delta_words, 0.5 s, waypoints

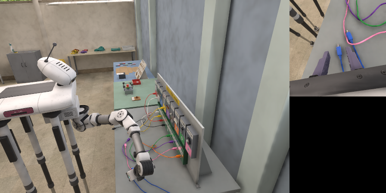R -107 824 730, -38 76 53, 82 0 58, 41. Base. Camera 879, -2 42 91, 100 4 0

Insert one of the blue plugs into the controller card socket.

R left 8 down 41 away 9 ccw 1 close 16 B500500500
